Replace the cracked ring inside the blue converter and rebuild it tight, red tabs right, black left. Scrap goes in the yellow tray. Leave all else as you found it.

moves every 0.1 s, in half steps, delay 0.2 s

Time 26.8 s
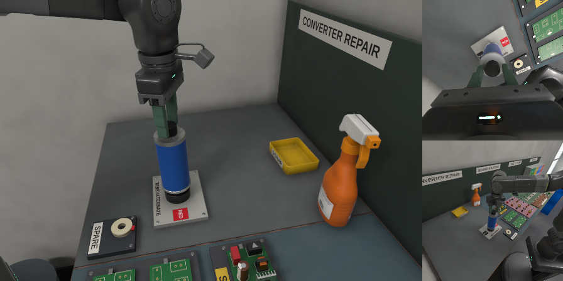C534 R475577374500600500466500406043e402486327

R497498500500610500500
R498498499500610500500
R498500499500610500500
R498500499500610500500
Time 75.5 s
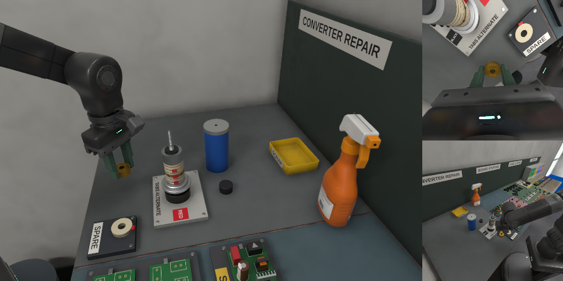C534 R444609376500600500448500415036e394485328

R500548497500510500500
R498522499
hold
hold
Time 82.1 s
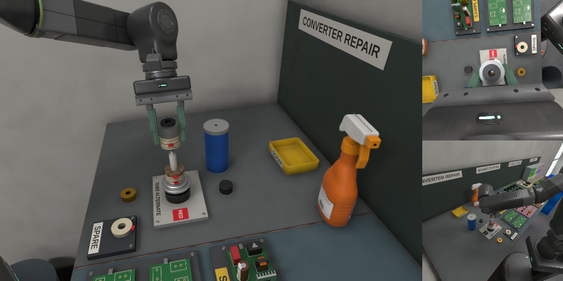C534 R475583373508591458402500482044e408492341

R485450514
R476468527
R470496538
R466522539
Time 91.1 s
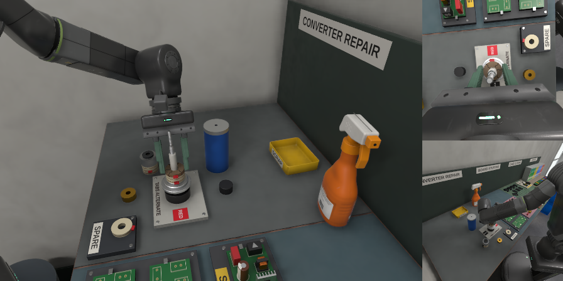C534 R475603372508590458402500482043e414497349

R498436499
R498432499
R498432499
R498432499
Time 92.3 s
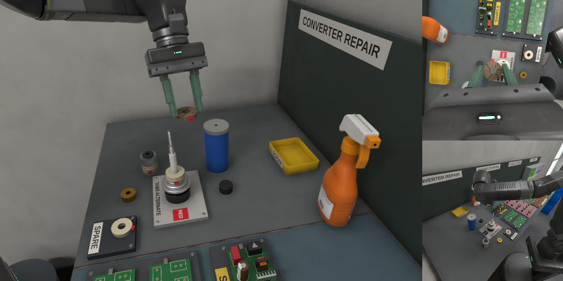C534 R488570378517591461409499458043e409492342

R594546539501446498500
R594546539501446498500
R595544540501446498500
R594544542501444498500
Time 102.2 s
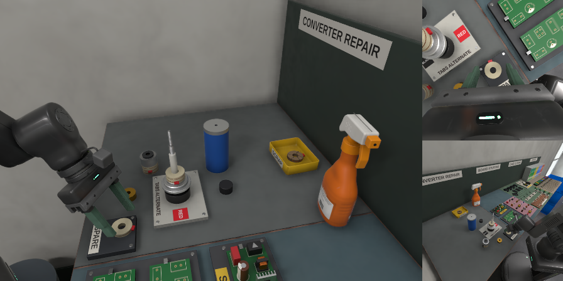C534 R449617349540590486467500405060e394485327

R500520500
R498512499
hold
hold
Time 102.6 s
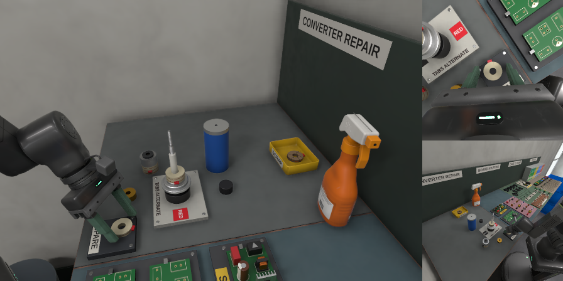C534 R449622349540590486467500405060e397486331

R500500500500500500476
hold
hold
hold
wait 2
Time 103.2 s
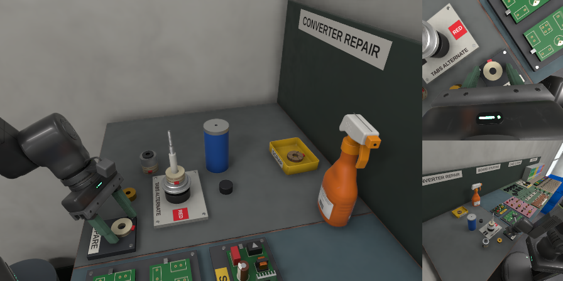C534 R449622349540590486467500405060e398487332

hold
hold
R500480497500506500493
R500458497500512500500
R501432498500524500500
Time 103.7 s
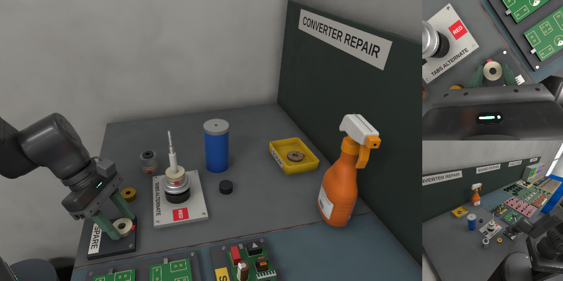C534 R449622349540590486467500405042e398487332

R504412501500538500500
R512402510500548500500
R521402518500552500500
R533410529497556500500
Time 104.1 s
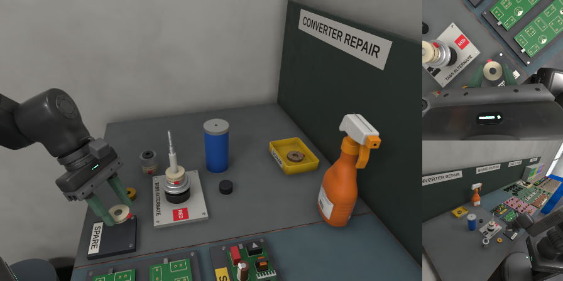C534 R450609348537591480451501413042e389483321

R544416538497558500500
R553424546498558499500
R555430550500558500500
R555434550500556500500
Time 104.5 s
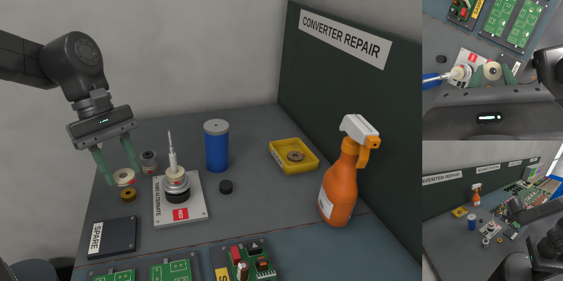C534 R456589354526591466420500439042e389483320

R555436550498554499500
R553452549498550499500
R550474546500544500500
R532504528500530500500
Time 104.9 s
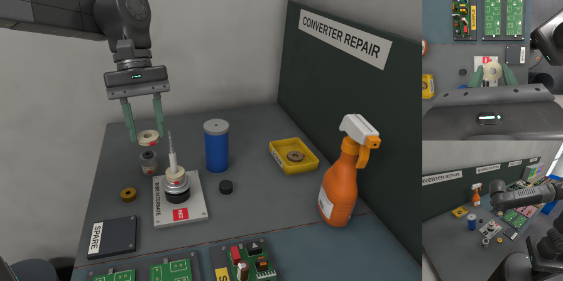C534 R468574366509590458403500478042e400487332

R511524509501518498500
R498520499
hold
hold
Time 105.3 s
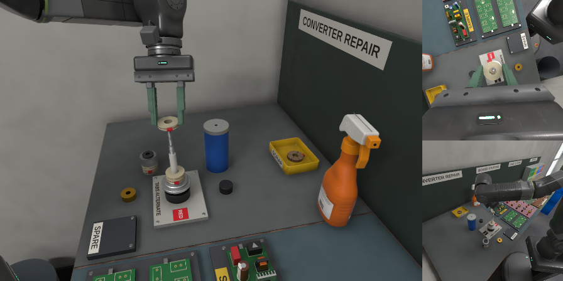C534 R475574372499590457400500502042e409492341

hold
R499512502
R497524500
R498532499
R498532499
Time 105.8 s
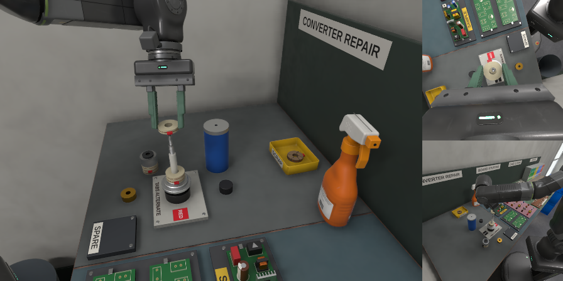C534 R475576372499591458400500502042e409492341

R498534499
R497534497
R498534499
R498534499
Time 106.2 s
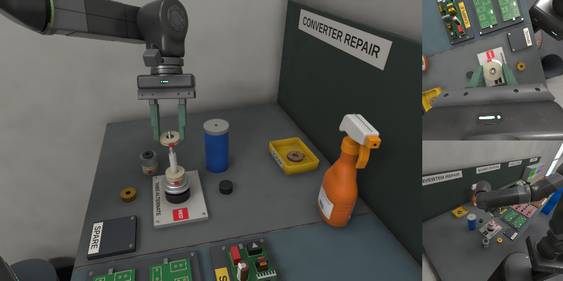C534 R475583372499591458400500502042e411493343

R498534499
R498534499
R498536499
R498534499
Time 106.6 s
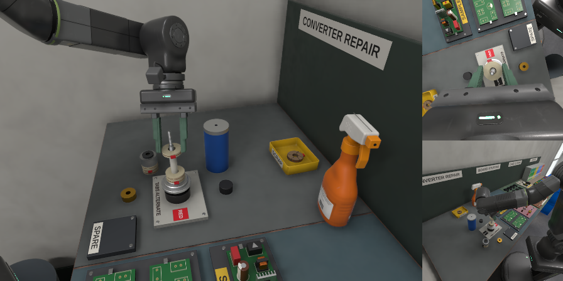C534 R475591372499591458400500502042e413495345

R498534499
R498534499
R498528499
R498518499
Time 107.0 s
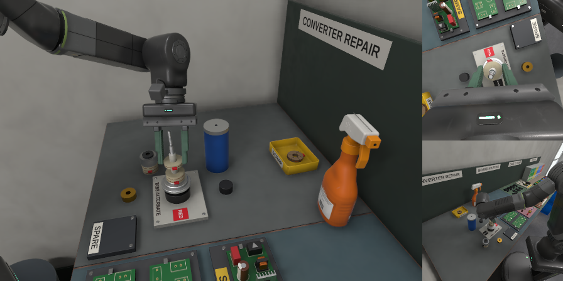C534 R475600372499591458400500502042e415498349

R498510499
hold
hold
hold
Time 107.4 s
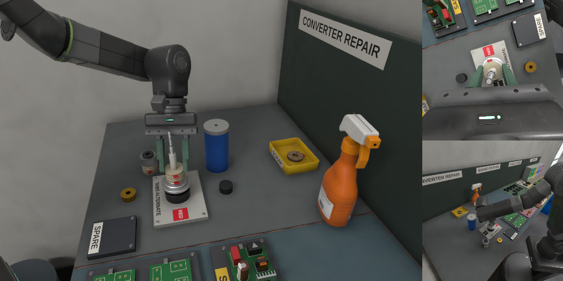C534 R475604372499591458400500502042e416498350

R497498497500500500515
hold
R498498499
hold
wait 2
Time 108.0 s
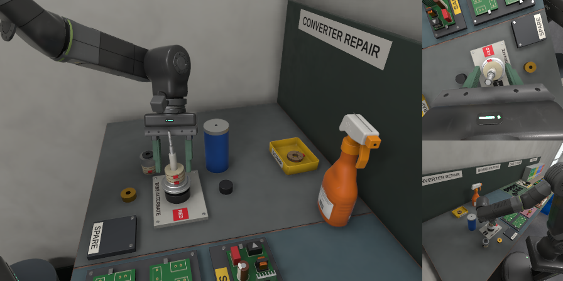C534 R475604372499591458400500502057e416498350

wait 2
R498480499
R498458499
R498440499
R498432499
R498428499
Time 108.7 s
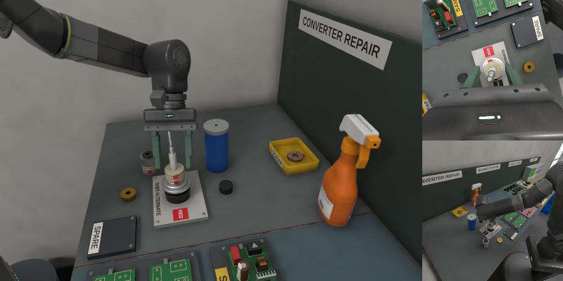C534 R475598372499591458400500502057e414496347

R498426499
R498428499
R497430500500500500503
R488438514500498500500
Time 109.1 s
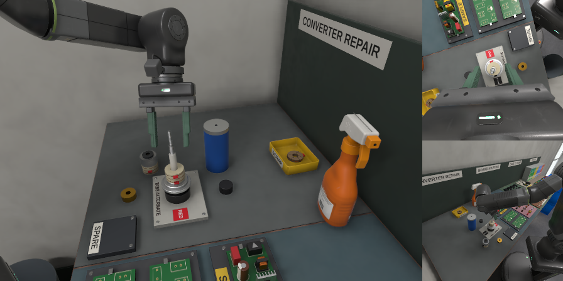C534 R475585373499591458400500502057e411494343

R474456530500494500500
R461504545498490499500
R454550556500488500500
R452574559499488502500
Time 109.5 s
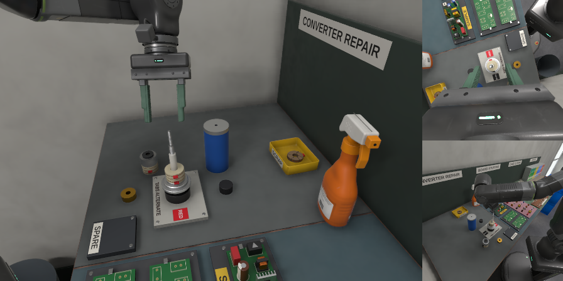C534 R472572376500591458400500500057e407492341

R452576559500488500500
R450576560500488500500
R453576557502488501500
R461582548502490501500
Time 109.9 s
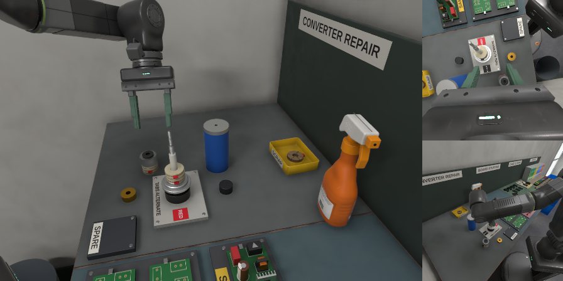C534 R463585389504590457400500491060e405495350

R471582536503492500500
R483568520501492498500
R492548506
R497524500
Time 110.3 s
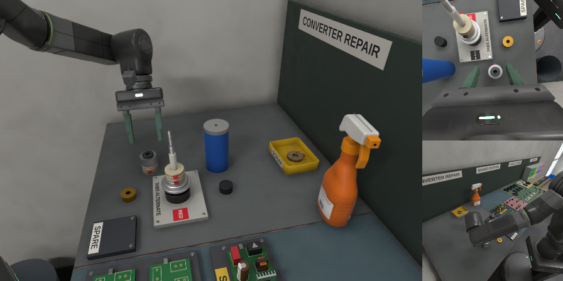C534 R454603400507590458401500484060e405501361

R500506497502500501500
R500498497
hold
hold
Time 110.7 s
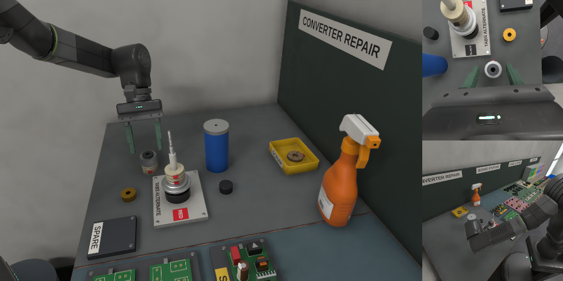C534 R453610401508590458402500482060e405503364

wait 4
R500498497
hold
hold
R500518497
R500538497
R500554497
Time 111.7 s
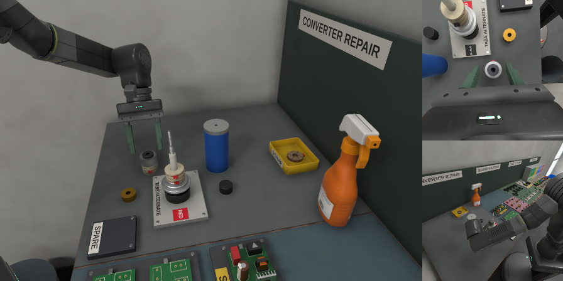C534 R453610401508590458402500482060e405503364

R500558497
R498550499
R497534497
R498516499
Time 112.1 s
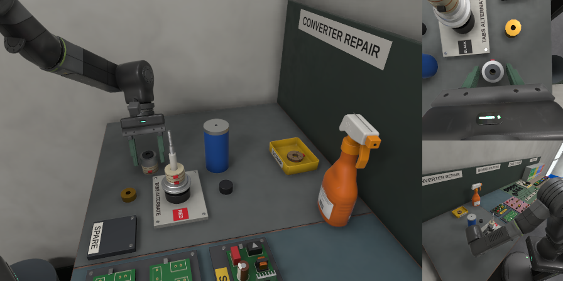C534 R453622400508590458402500482060e407507369

R500504497
hold
hold
R498498499500500500476
hold
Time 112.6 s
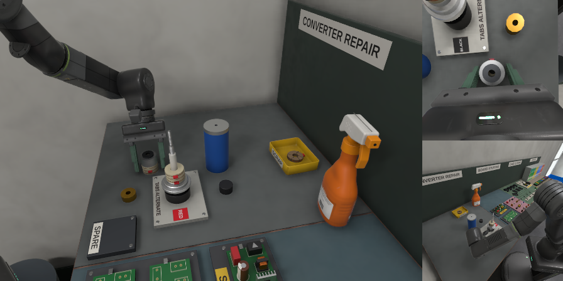C534 R453625400508590458402500482060e408509371

hold
R500498497
hold
hold
hold
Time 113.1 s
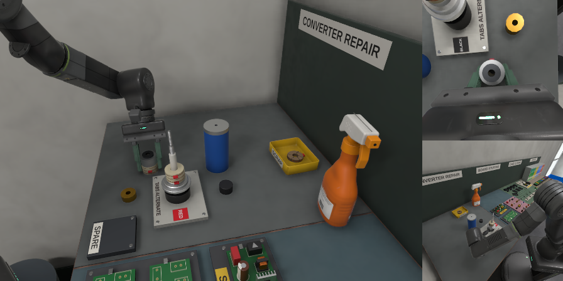C534 R453625400508590458402500482043e408509371

hold
R500484497500500500490
R500468497
R500448500
R500434500
R498428499
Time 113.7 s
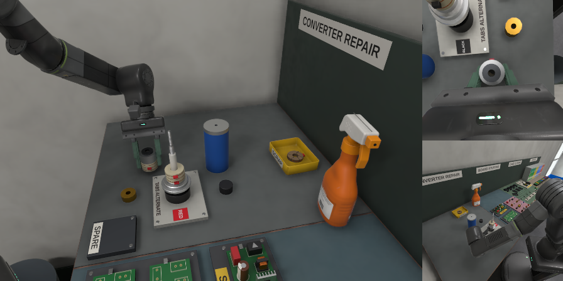C534 R453621400508590458402500482044e408508370

R500430497
R502432494
R505432491
R509432487
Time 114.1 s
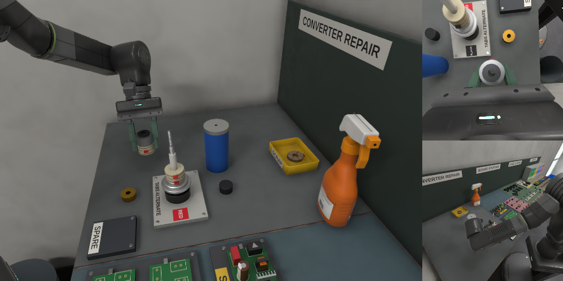C534 R453606400508590458402500481044e405502363

R514434481
R518436473
R522440469
R524446466
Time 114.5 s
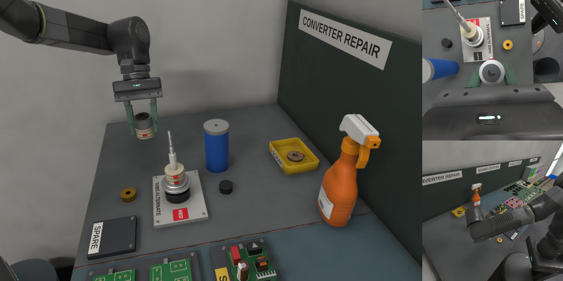C534 R456593397508590458402500482044e403498356

R528450461
R531454458
R532454457
R532456457
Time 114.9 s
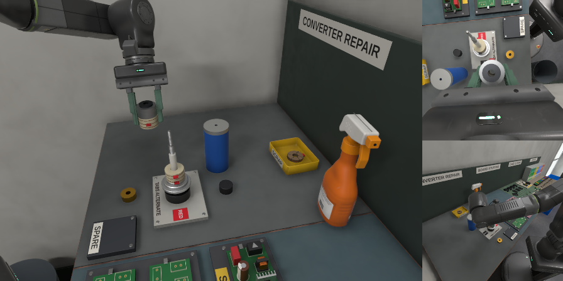C534 R463580389508590458402500482044e403493347

R531456455
R531458455
R532464457
R530486460
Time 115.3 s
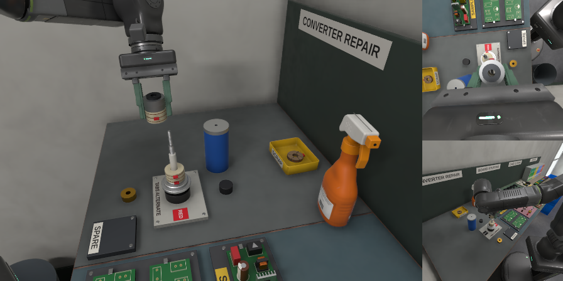C534 R469573380508590458402500482044e404491342

R524510466
R514522481
R504522493
R497514497
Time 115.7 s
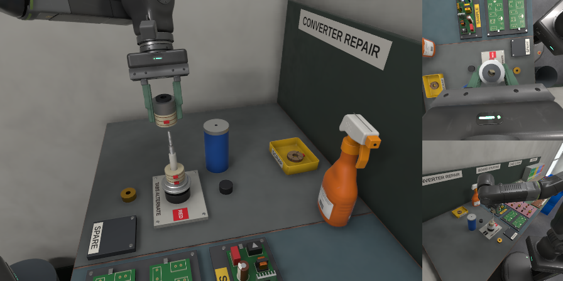C534 R475572373508590458402500482044e405490339

hold
hold
hold
R498510499
R498522499
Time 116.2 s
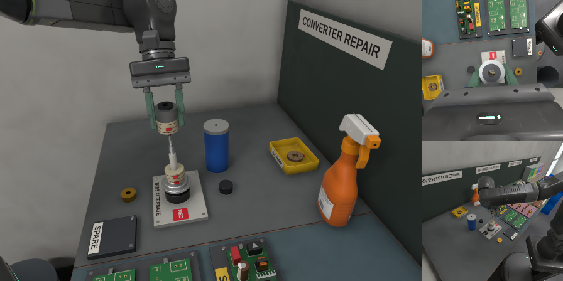C534 R475575372508590458402500482044e406491339

R498532499
R498534499
R498534499
R498536499
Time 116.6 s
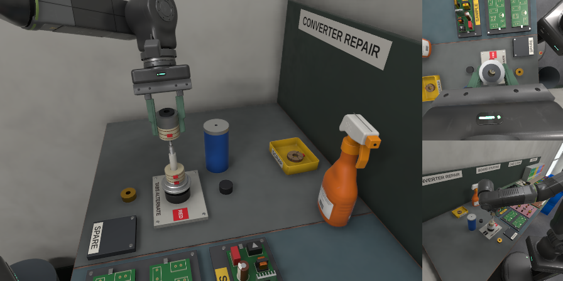C534 R475581372508590458402500482044e407492341

R498536499
R498534499
R497534500
R497536500
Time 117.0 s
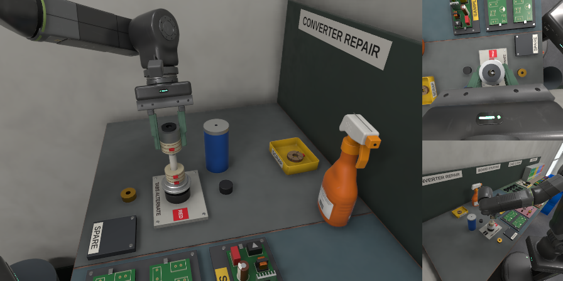C534 R475589372508590458402500482044e410493344

R498536499
R500534497
R498528499
R498520499
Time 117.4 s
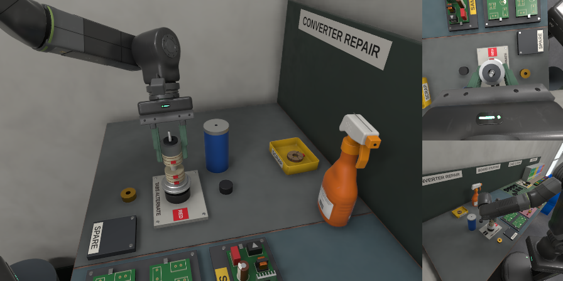C534 R475596373508590458402500482044e411495346

R498508499
hold
hold
R498500499500500500513
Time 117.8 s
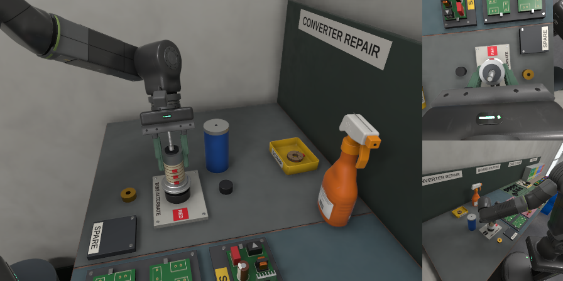C534 R475602372508590458402500482044e413496348

hold
hold
hold
hold
hold
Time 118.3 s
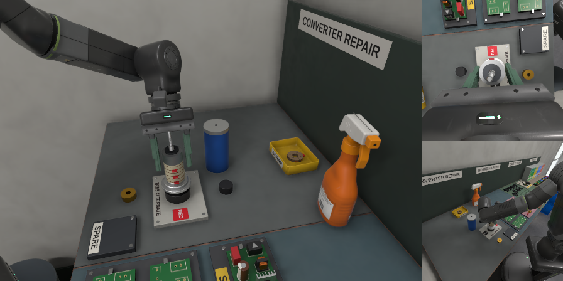C534 R475602372508590458402500482057e413496348

R498480499
R498460499
R498442499
R497434497
R498432499
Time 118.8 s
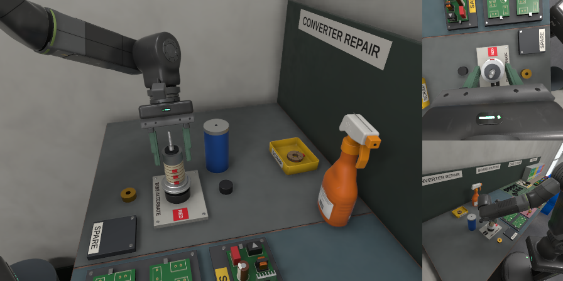C534 R475596372508590458402500482057e412495347

R500432497500500500496
R500430497
R494432498502498501500
R476440500507488501500
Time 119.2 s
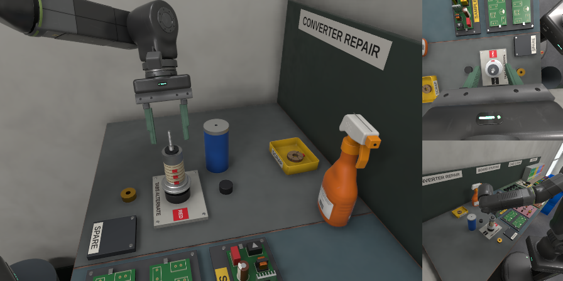C534 R475582372508590458402500482057e408492342

R453452502511478502500
R429492502515472505500
R417534505518468507500
R415560503519466509500
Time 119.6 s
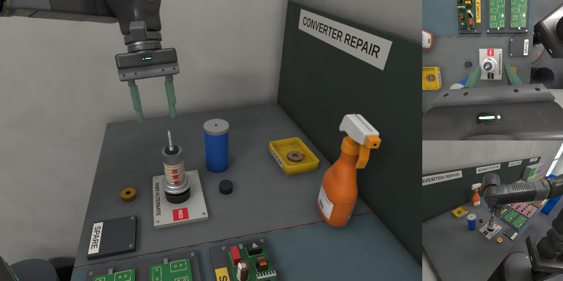C534 R469570373511593465404500471053e401488334

R421568503519466509500
R432578505518464510500
R448588505518464513500
R466596505517466514500
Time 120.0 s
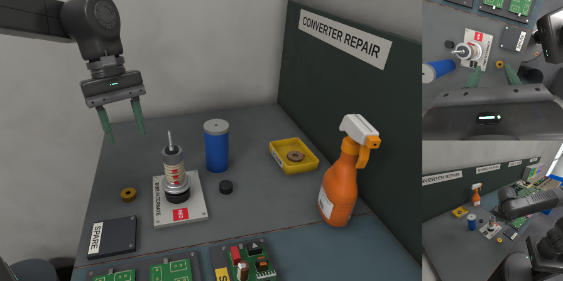C534 R451584374513597481415500447053e391484324

R480600504515466513500
R490600502512468513500
R494592500511474512500
R497570500508482509500
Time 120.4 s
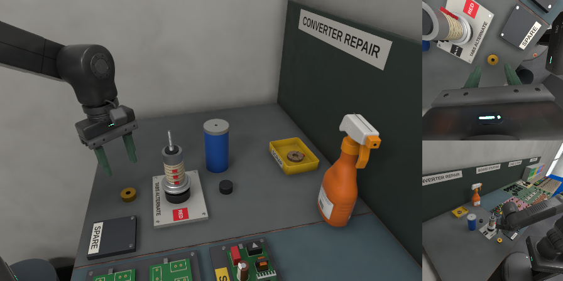C534 R444605375506600494432500427053e392485327

R500546500506488505500
R498522499503494503500
R498506499
hold
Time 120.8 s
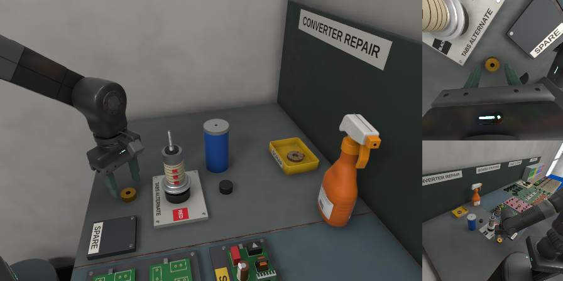C534 R444619375500600500442500419053e399488336

hold
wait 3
R498514499
R500530500
R500534500
